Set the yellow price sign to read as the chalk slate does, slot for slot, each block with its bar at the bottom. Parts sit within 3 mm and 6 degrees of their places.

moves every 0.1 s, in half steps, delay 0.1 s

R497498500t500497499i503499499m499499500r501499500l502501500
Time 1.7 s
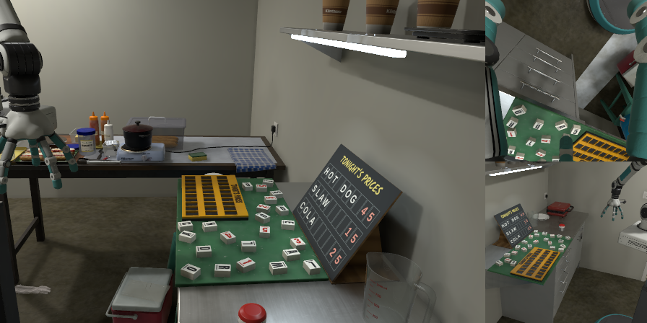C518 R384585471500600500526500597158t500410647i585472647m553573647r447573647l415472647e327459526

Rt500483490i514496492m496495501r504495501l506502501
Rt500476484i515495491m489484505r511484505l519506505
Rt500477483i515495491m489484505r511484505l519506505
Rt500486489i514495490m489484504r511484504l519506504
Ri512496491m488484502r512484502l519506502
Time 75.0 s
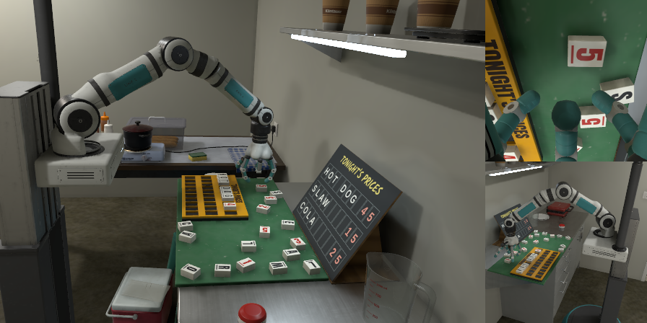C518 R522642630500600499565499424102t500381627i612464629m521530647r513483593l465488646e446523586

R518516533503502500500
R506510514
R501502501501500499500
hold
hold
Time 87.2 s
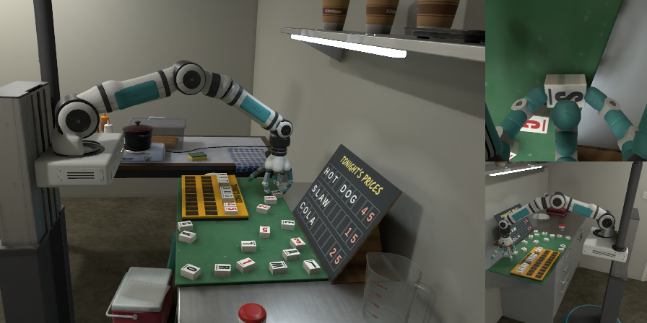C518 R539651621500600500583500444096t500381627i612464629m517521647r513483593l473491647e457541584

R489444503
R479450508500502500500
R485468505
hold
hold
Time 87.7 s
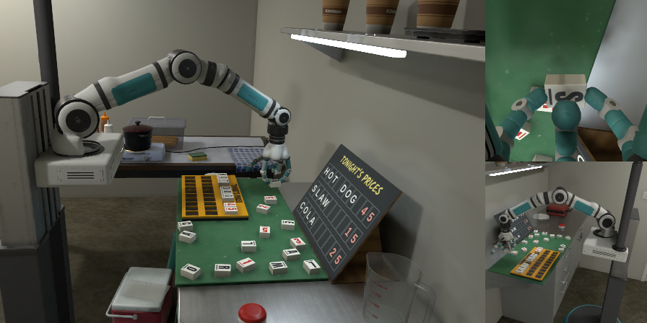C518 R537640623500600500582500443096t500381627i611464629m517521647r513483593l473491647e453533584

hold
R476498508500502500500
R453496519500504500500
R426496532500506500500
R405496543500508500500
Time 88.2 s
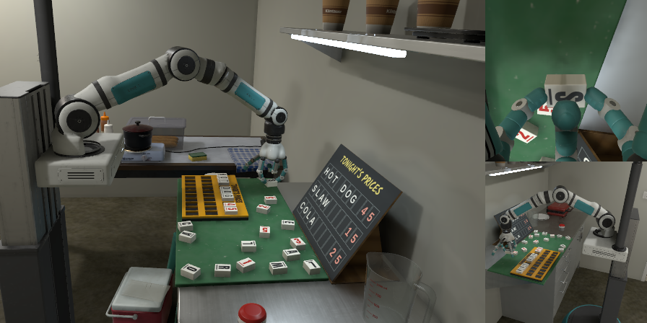C518 R532640625500600500581500442096t500381627i612464629m517521647r513483593l473491647e451529584

R393498548500510500500
R387498551500510500500
R386498552500510500500
R386496552501510501500
R386498552501510501500
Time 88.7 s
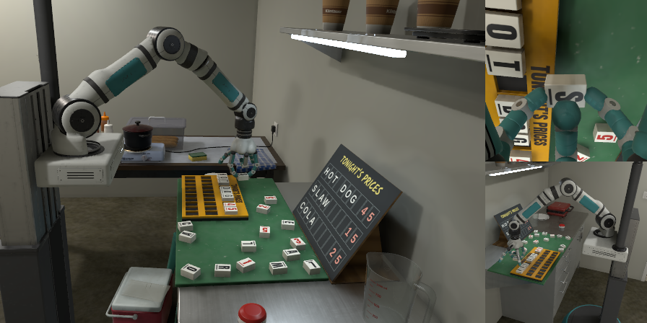C518 R503640638500600500576499435096t500381627i612464629m517521647r513483593l473491647e437515591

R387498551500510500500
R397500546500510500500
R412502538501508501500
R437506526501506501500
R460508517
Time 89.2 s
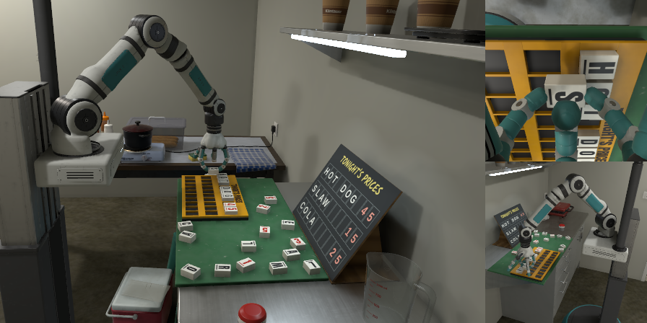C518 R474641651501600500569499428096t500381627i611464629m517521647r513483593l473491647e423508596

R480506506
hold
R497496497
hold
hold
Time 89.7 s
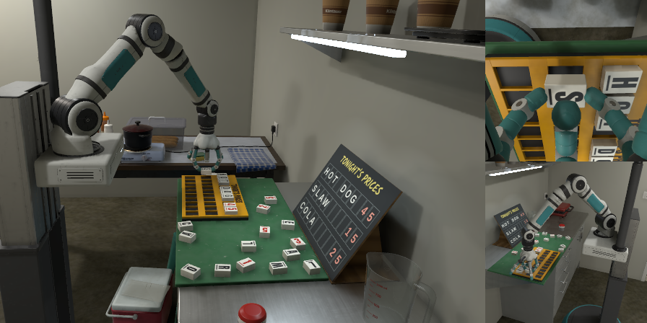C518 R469642653500600500568500427096t500381627i611464629m517521647r513483593l473491647e421508598

R499498499
R499504499
R500514497
R500518497
R500518497
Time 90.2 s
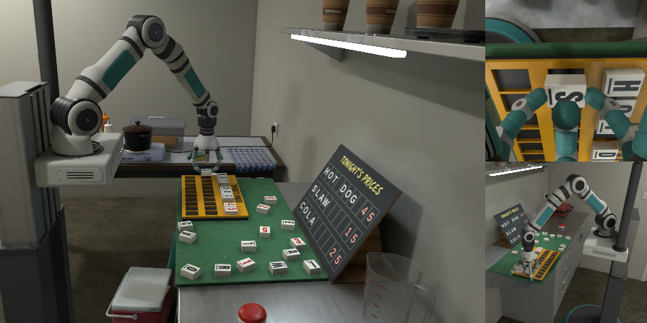C518 R469644653500600500568500427096t500381627i611464629m517521647r513483593l473491647e422508598

R499516499
R499512499
R497506497
hold
hold
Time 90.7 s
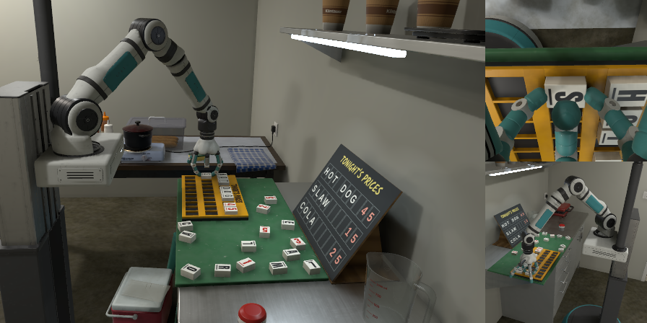C518 R469648653500600500568500427096t500381627i611464629m517521647r513483593l473491647e423511600

hold
R499498499m504506500l491497500
Rm506508500l493498499
Rm506507499l493497498
Rm503504500l493498500
Rm499499500l497499501
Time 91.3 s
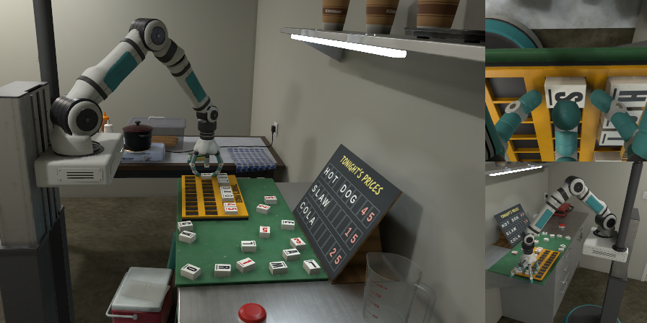C518 R469648653500600500568500427101t500381627i611464629m521528646r513483593l467489646e423511600

Rm497497501l499500501
Rm495495502
Rm498498501
Rm500500499
hold
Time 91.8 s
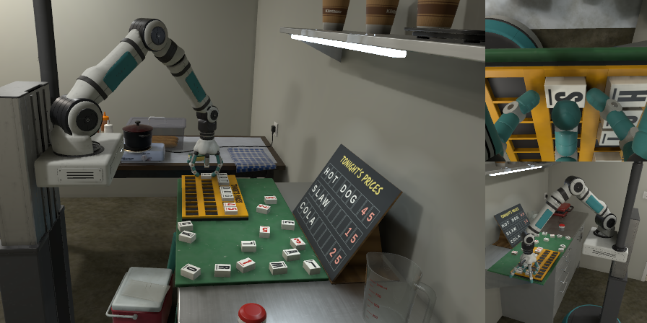C518 R469648653500600500568500427098t500381627i611464629m518525648r513483593l464488647e423511600

Rm501502499
hold
R497494497
R497476497
R498460496
R505466488500498500500
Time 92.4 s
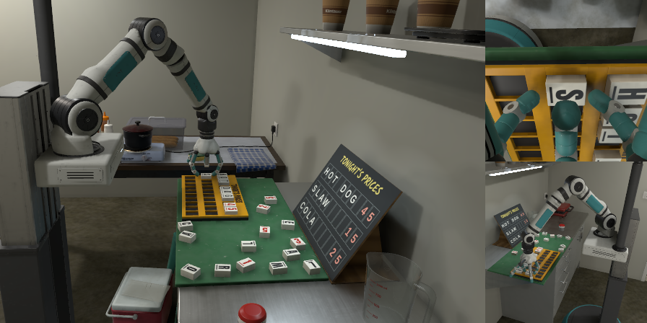C518 R469646653500600500568500427099t500381627i611464629m519526646r513483593l465488647e423510599

R511482477500494500500
R521492454500486500500
R533496430500478500500
R544498407500472500500
R551498392500468500500
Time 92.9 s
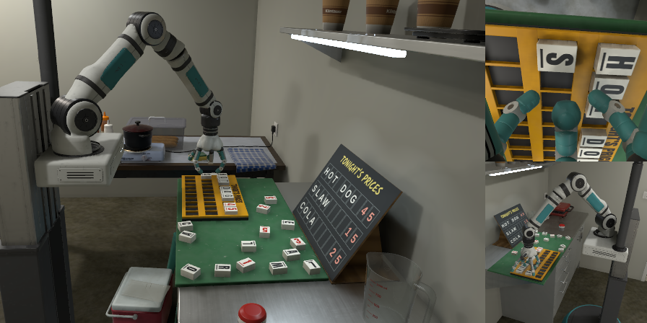C518 R474642644500600500576500435099t500381627i612464629m519526646r513483593l465488647e424506593

R554498386500466500500
R554498386499464499500
R554498386499464499500
R554498386500464500500
R554498386500464500500
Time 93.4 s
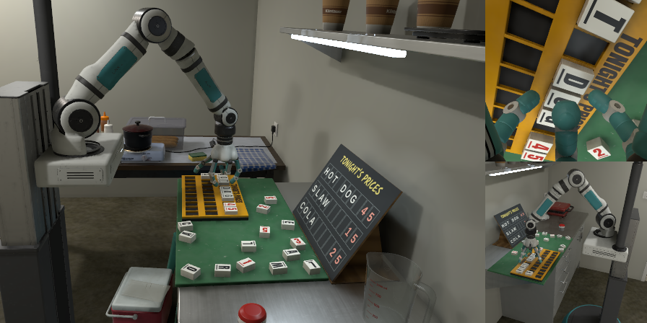C518 R490642614500600501593500462099t500381627i611464629m519527646r513483593l465488647e431503579

R554498386499464499500
R554498386499464499500
R556498388499464499500
R556498388499464499500
R554498386499464499500
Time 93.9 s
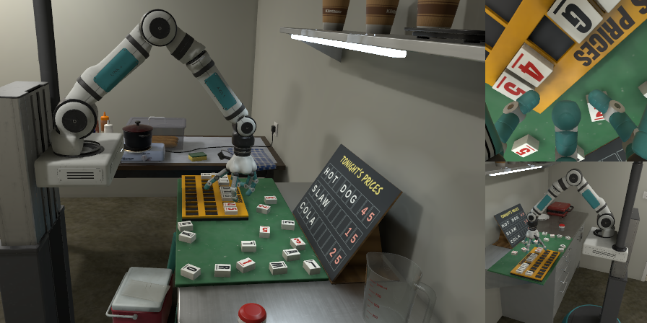C518 R506642583500600501600500496099t500381627i611464629m519527646r513483593l465488647e438505565

R554498386499464499500
R554498386499466499500
R554498386499466499500
R554498386499464499500
R556498388499464499500
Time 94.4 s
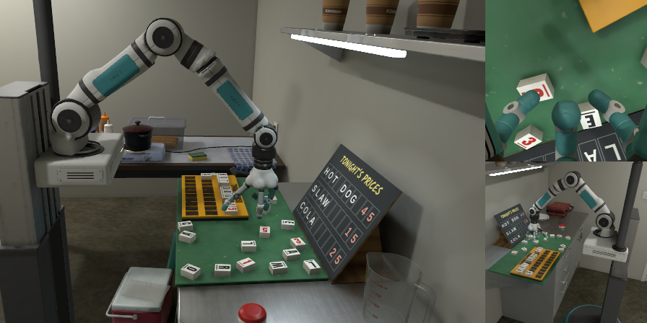C518 R522641553500600501596500529099t500381627i611464629m519527646r513483593l465488647e446511551

R556498388500464500500
R553498388500464500500
R553498388499466499500
R554498389499466499500
R553500391499464499500
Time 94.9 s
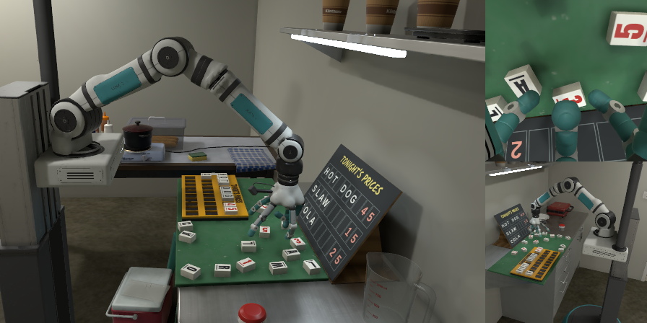C518 R538641522499600501580500560099t500381627i612464629m519527646r513483593l465488647e454523536

R549502401499468499500
R541504415499474499500
R529512440499482499500
R517516461499488499500
R508510483499494499500
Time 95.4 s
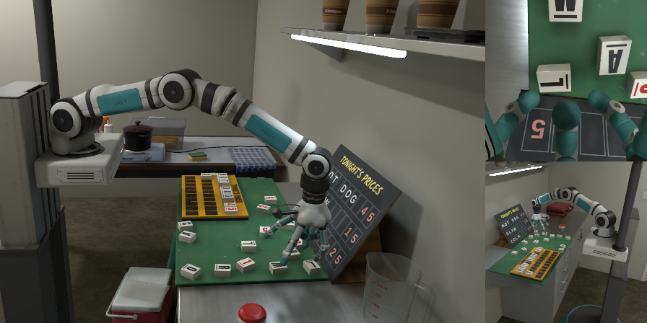C518 R551643497499600501561500579099t500381627i612464629m519527646r513483593l465488647e461543525

hold
hold
hold
hold
R497498500
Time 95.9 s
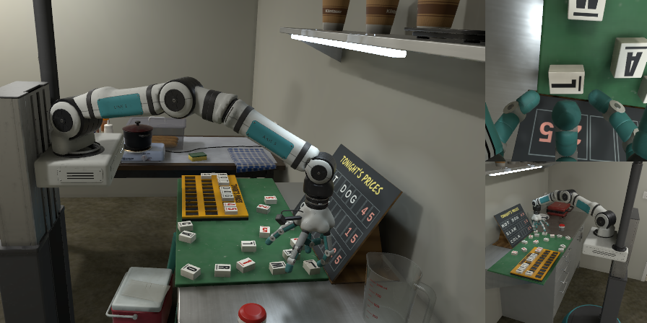C518 R552645495500600500559500581099t500381627i612464629m519527646r513483593l465488647e461546524

R496498502
R497498503
hold
hold
hold
R497514503
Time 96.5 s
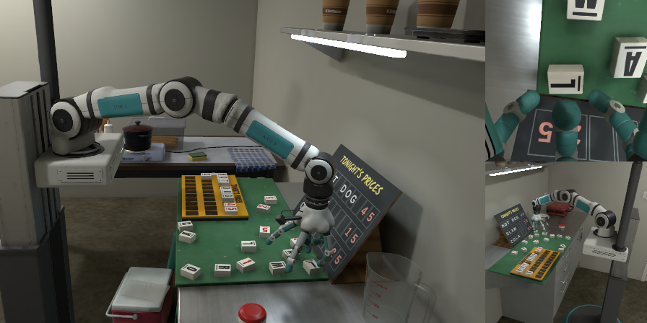C518 R552645495500600500559500581099t500381627i612464629m519527646r513483593l465488647e461546524

R496528504500498500500
R497530503
R497520500
R497508500
hold
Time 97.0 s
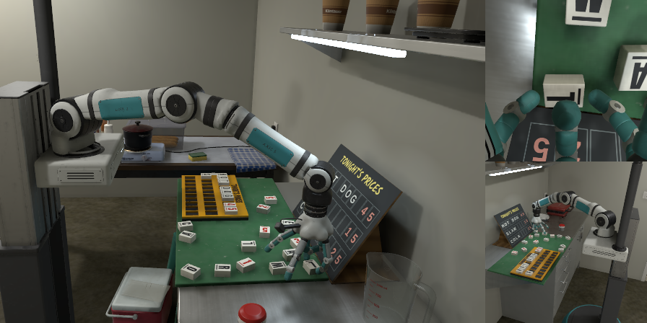C518 R552651495499600500558500581099t500381627i611464629m519527646r513483593l465488647e462550524

hold
Rm496495500l509503500
hold
Rl509503500
Rm499498500
Rm498497500l507503499
Rm497495500l509504498
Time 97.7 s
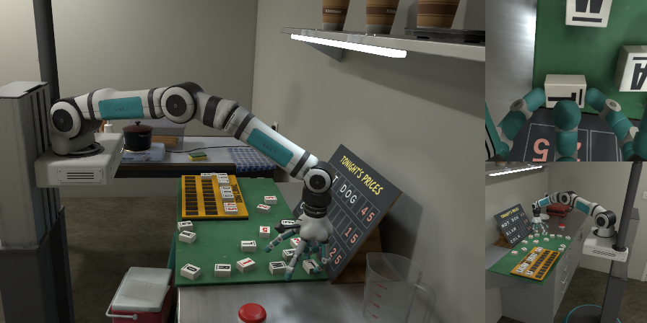C518 R552651495499600500558500581097t500381627i612464629m517523647r513483593l472491648e462550524

Rm496494499l511505497
R496500502m494493497l512506495
Rm493493495l512507494
Rm492493495l511507494
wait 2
R499478501
R497456503
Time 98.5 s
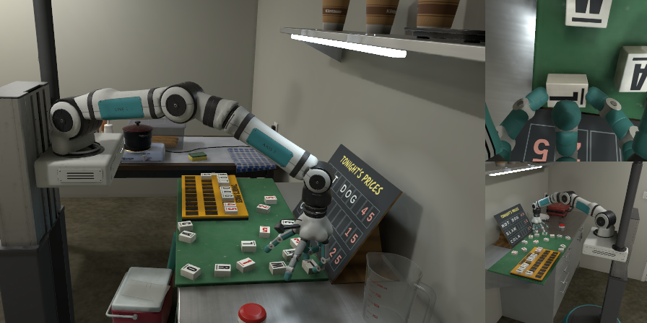C518 R552651495499600500558500581096t500381627i612464629m518522647r513483593l475491647e462550524

R492444512500498497500
R488448519500496500500
R491466513500496500500
R496488504
hold
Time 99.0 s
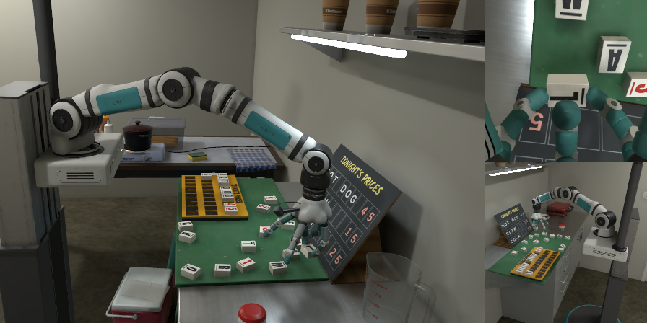C518 R551640498500600500557500582097t500381627i612464629m518522647r513483593l475491647e460540525

hold
R487498520500494500500
R473498546500488500500
R459496574500480500500
R448496594500474500500
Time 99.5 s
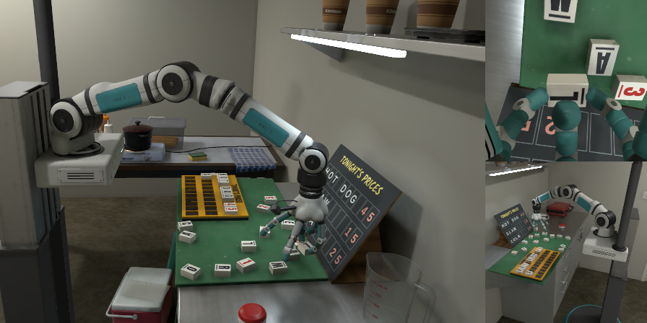C518 R548640503500600500553500585097t500381627i611464629m518522647r513483593l475491647e458535528

R441496607500472500500
R437498614500470500500
R436498615500468500500
R436498613501468501500
R436498613501468501500
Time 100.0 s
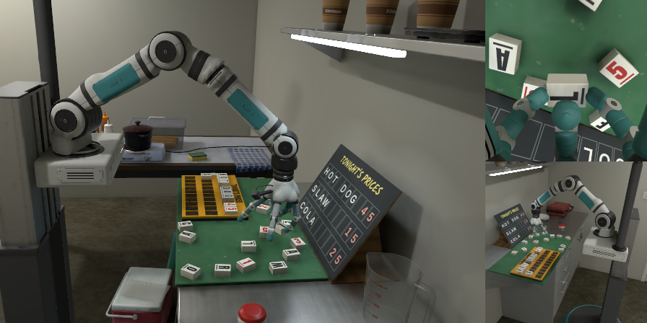C518 R532640531501600499528500596097t500381627i611464629m518522647r513483593l475491647e450516541

R437498614501468501500
R437498614501468501500
R437498614501470501500
R436498613500470500500
R436498613500468500500
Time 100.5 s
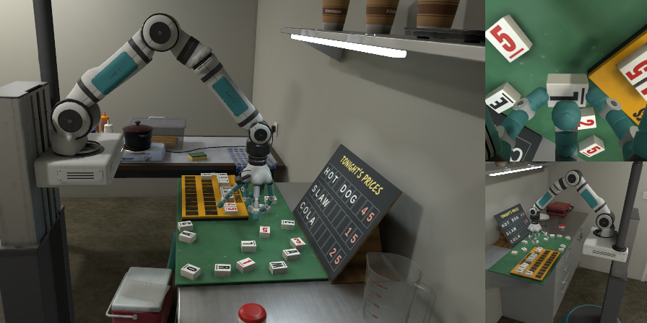C518 R515640563500600500498500600097t500381627i612464629m518522647r513483593l475491647e442506556

R437498611501468501500
R439498612501468501500
R437498611501468501500
R437498611501468501500
R437498611503470500500
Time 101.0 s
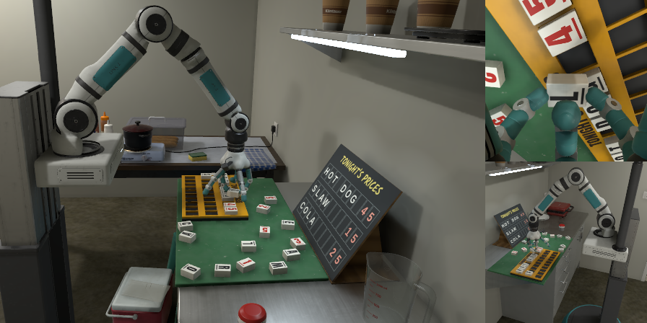C518 R497640594500600499467501595097t500381627i612464629m518522647r513483593l475491647e433501570

R437498611503470500500
R437498611501468501500
R439498610501468501500
R445502600501472501500
R452504584501476501500
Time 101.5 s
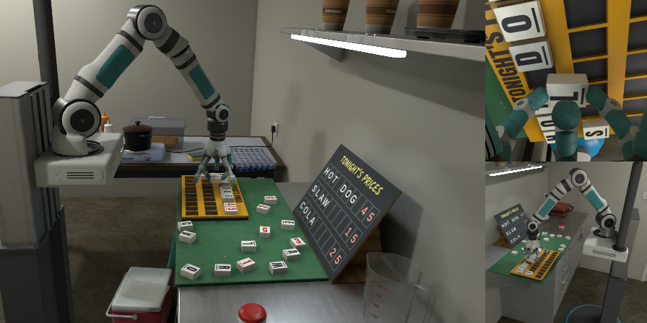C518 R479640626500600499441501581097t500381627i611464629m518522647r513483593l475491647e425501584

R465506561503484500500
R476508538503490500500
R488504516
R497498503500498500500
hold
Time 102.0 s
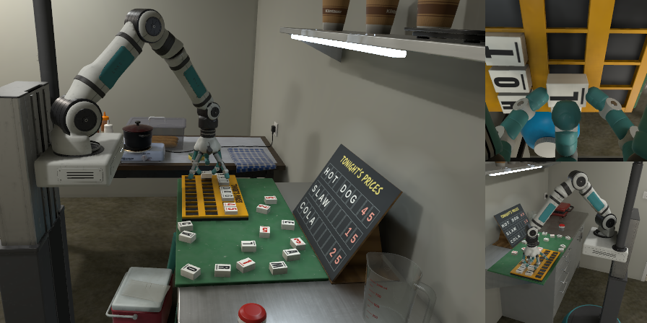C518 R471642641500600500430500571097t500381627i611464629m518522647r513483593l475491647e422504592

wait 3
R498498496
hold
R498498496
hold
hold
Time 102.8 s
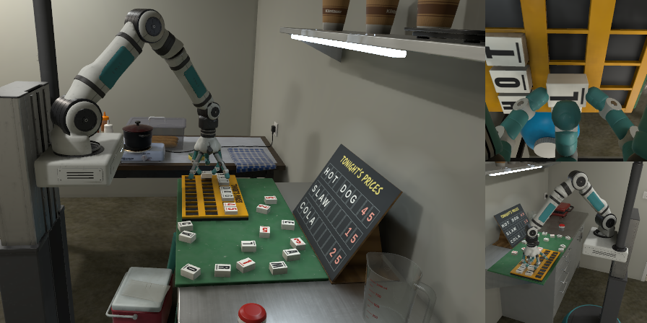C518 R471642640500600500430500571097t500381627i612464629m518522647r513483593l475491647e422504592

hold
R499508499
R499516499
R499520499
R498518496
R498512496
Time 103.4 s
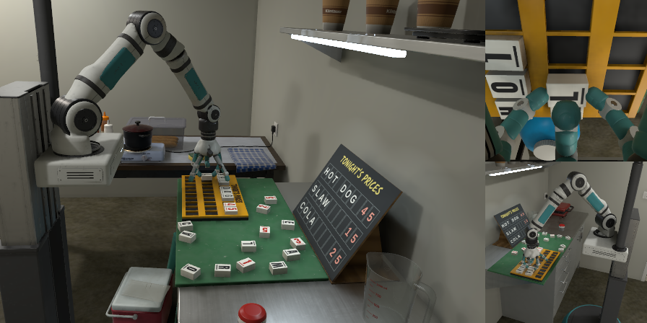C518 R471645641500600500430500571097t500381627i612464629m518522647r513483593l475491647e424506593

R497508497
hold
hold
hold
Rm506508500l493498500
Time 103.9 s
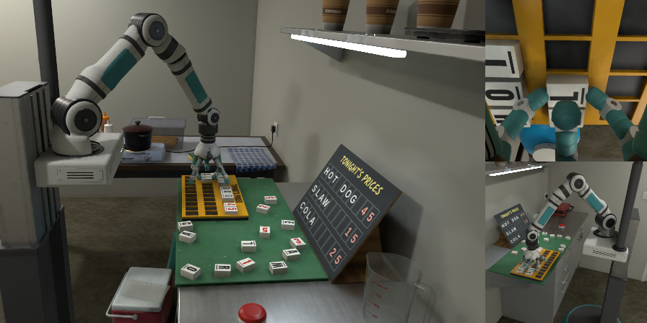C518 R471648640500600500430500571097t500381627i612464629m518522647r513483593l475491647e424507594

Rm505507499l491497500
Rm505507499
Rm503504500
Rm500501500l501500500
Rl502501500
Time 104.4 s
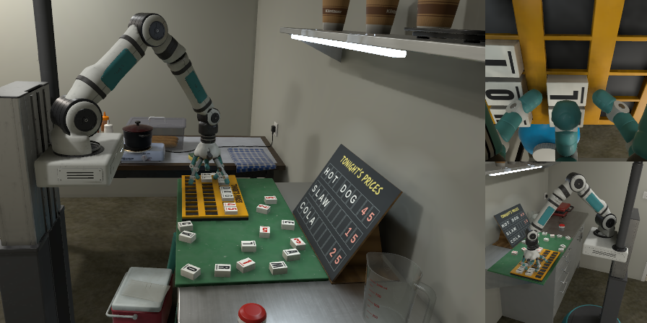C518 R471648640500600500430500571103t500381627i612464629m523530647r513483593l467489647e424507594

hold
Rm499500500
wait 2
R500478497
R498460496
R504466487500506500500
R510482474500516500500
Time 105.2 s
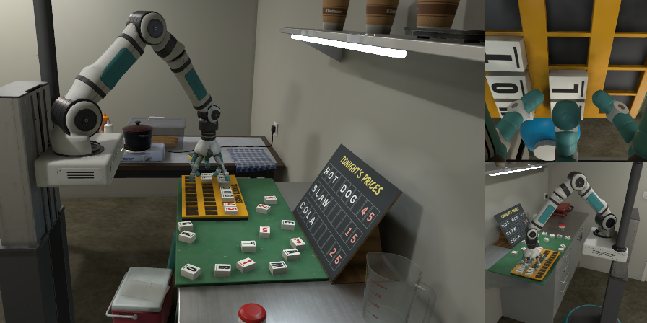C518 R471644640500600500430500571102t500381627i611464629m522530647r513483593l469490647e423505592

R524492451500532500500
R537496428500546500500
R549500404500562500500
R556498388500574500500
R560498381500578500500
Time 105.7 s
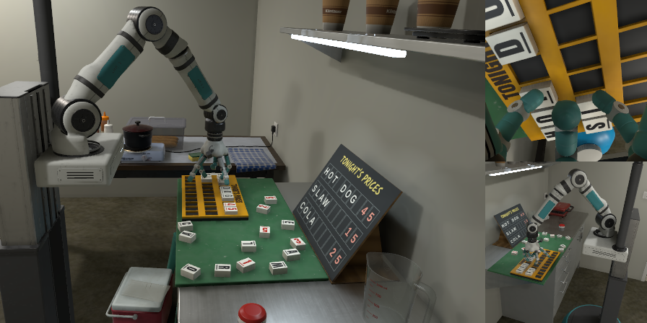C518 R480642625500600500460500591102t500381627i612464629m522530647r513483593l469490647e426502584

R561498379499578499500
R560498381499576499500
R560498381499576499500
R560498381499578499500
R560498381499578499500
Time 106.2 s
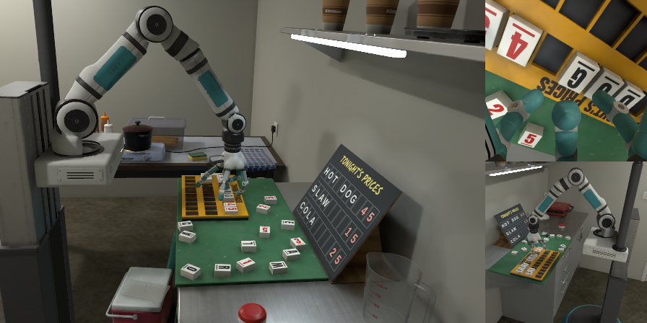C518 R498642592500600500532500595102t500381627i612464629m522530647r513483593l469490647e434502569

R561498382500578500500
R561498382500578500500
R560498381499578499500
R560498381499576499500
R560498381499576499500
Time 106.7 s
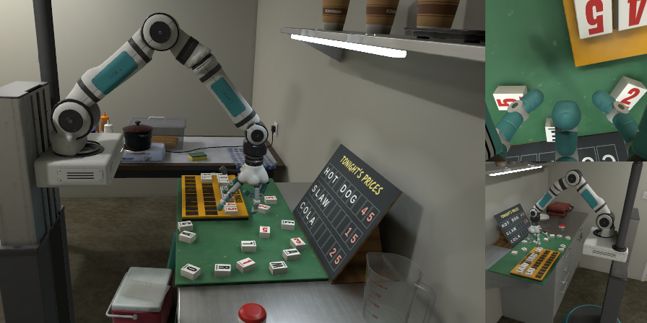C518 R515642560500600501589500547102t500381627i612464629m522530647r513483593l469490647e443507554

R560498381499578499500
R561498382500578500500
R558500385500576500500
R552502395499568499500
R545504411499558499500
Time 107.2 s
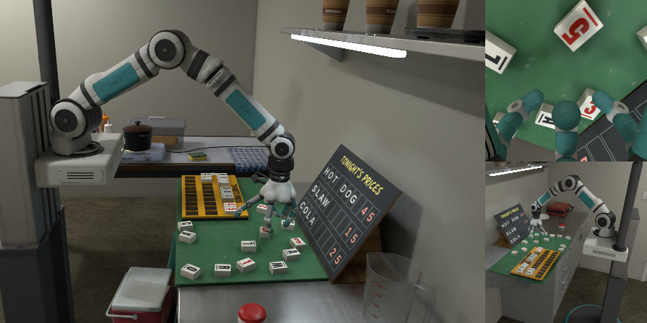C518 R533642528499600501597501475102t500381627i612464629m522530647r513483593l469490647e452519539

R532510437499544499500
R520516458499528499500
R509512481499514499500
hold
R497498500
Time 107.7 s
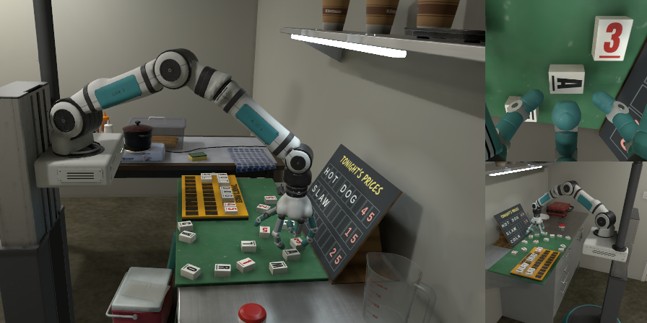C518 R542645512500600500581500442102t500381627i612464629m522530647r513483593l469490647e456529532

hold
hold
hold
R497498503
hold
R497498503
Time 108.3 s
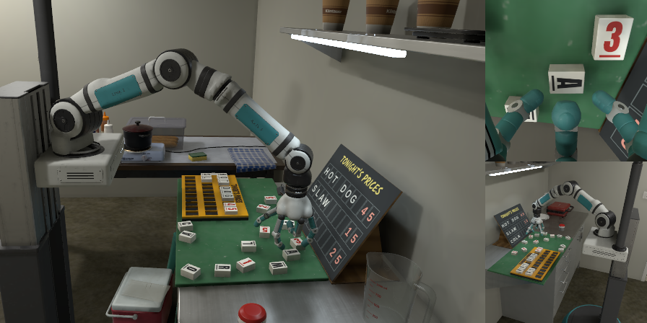C518 R541645512500600500581500442102t500381627i612464629m522530647r513483593l469490647e456529532

R499498501
hold
hold
R496514499
R494528497500498500500
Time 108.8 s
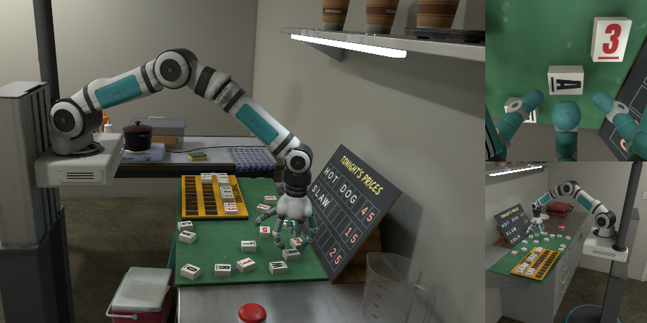C518 R542645513500600500581500442102t500381627i612464629m522530647r513483593l469490647e456529532

R496528496
R497520497
R497510500
hold
hold
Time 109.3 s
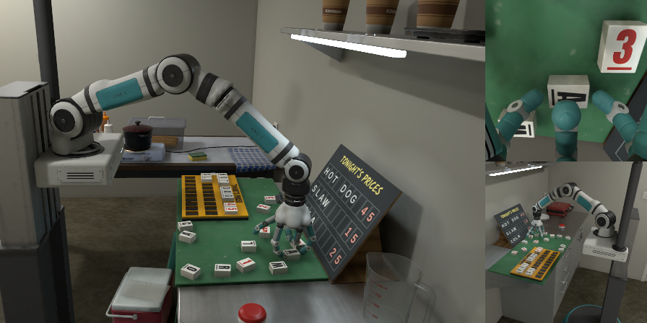C518 R541651512500600500582500442102t500381627i611464629m522530647r513483593l469490647e458532531

Rm494492500l506502500
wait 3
Rm496495499l504502499
Rm494493498l506503498
Rm492491497l508503497
Rm491491496l509504496
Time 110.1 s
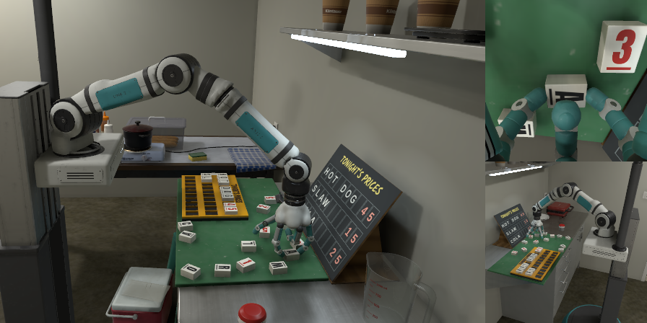C518 R541651512500600500582500442096t500381627i612464629m517522648r513483593l473491648e458532531

Rm491491495l510505495
Rm490491494l511507494
hold
hold
R497476500
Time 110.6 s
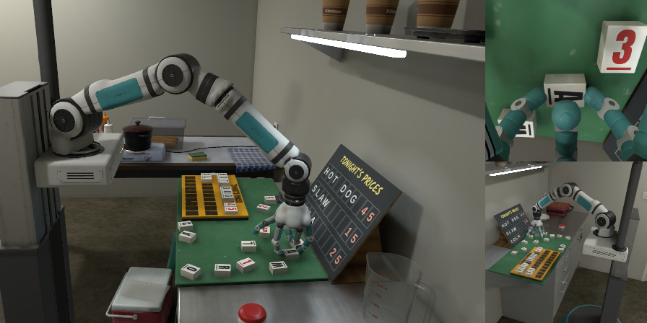C518 R541651512500600500582500442095t500381627i612464629m516521647r513483593l473490647e458532531

R497456500
R493446510
R488450519500502500500
R492468514
R496488504
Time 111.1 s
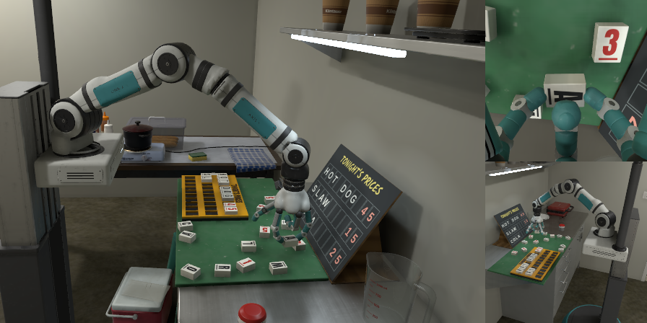C518 R540640515500600500581500442095t500381627i612464629m516521647r513483593l473490647e455525533

hold
hold
R487498520
R473498546500502500500
R457496575500504500500
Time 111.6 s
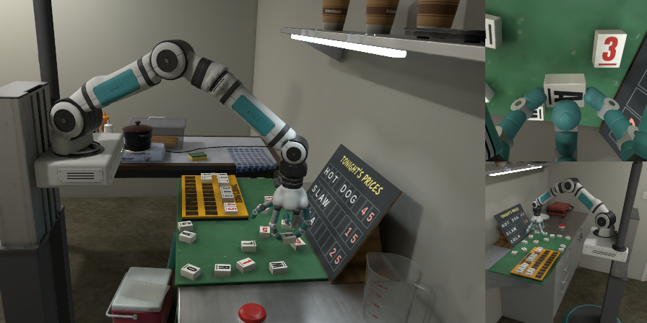C518 R538640518500600500581500441095t500381627i612464629m516521647r513483593l473490647e454523534

R447498595500504500500
R439498610500504500500
R436498615500506500500
R435498617501506501500
R433498615501504501500
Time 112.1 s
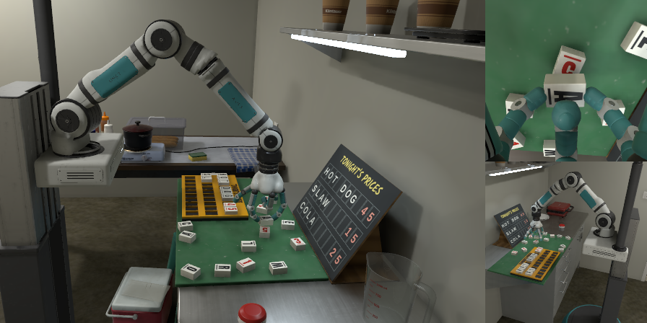C518 R522640546500600500578499438095t500381627i612464629m516521647r513483593l473490647e446511546

R433498615501504501500
R435498617501506501500
R436498615500506500500
R435498614500506500500
R435498614503506500500
